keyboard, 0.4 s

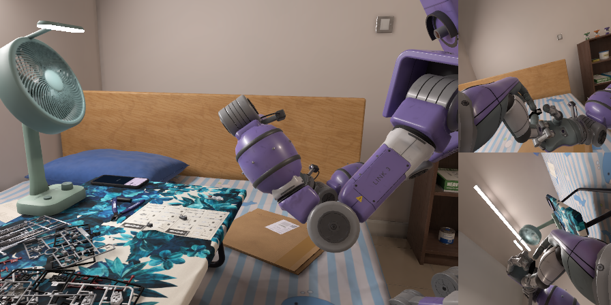R 112 219 935, -30 -87 -40, -95 28 13, 23, tips 15 21 125, 15 73 126, 6 44 74, -10 40 66. L 110 214 937, 40 82 41, 4 44 -90, 4, tips 16 -30 106, 19 -54 108, 6 -44 66, -10 -42 59. Camera 563, 0 24 97, 100 -1 0

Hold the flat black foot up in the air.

R> f2 s1 k1 q1 l1 x8 thumb 0 2 0 index 0 -3 0 middle 0 -1 0 ring 0 0 -1 L> x3
